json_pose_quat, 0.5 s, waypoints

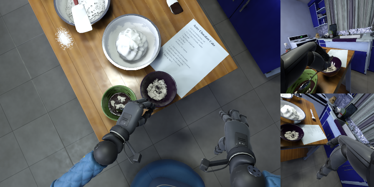R 492 90 229, 0 0 -100, 100 0 0, 96, tips 17 -13 122, 29 106 124, 6 107 125, -18 107 121. L 505 319 141, 40 -48 -78, -91 -14 -38, 0, tips 17 -41 123, 24 -56 124, 6 -51 124, -14 -43 56. Camera 429 332 976, 14 4 -99, 29 -96 0
{"right": {"position": [0.492, 0.090, 0.229], "rotation": [0.000, 0.707, 0.707, -0.001], "gripper": 0.096, "thumb": [0.017, -0.013, 0.122], "index": [0.029, 0.106, 0.124], "middle": [0.006, 0.107, 0.125], "ring": [-0.018, 0.107, 0.121]}, "left": {"position": [0.505, 0.319, 0.141], "rotation": [0.036, 0.680, -0.653, 0.331], "gripper": 0.000, "thumb": [0.017, -0.041, 0.123], "index": [0.024, -0.056, 0.124], "middle": [0.006, -0.051, 0.124], "ring": [-0.014, -0.043, 0.056]}}

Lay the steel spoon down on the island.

{"left": {"position": [0.508, 0.323, 0.148], "rotation": [0.156, 0.657, -0.685, 0.275], "thumb": [0.019, -0.066, 0.111], "index": [0.023, -0.043, 0.118], "middle": [0.006, -0.036, 0.115], "ring": [-0.013, -0.043, 0.056]}}
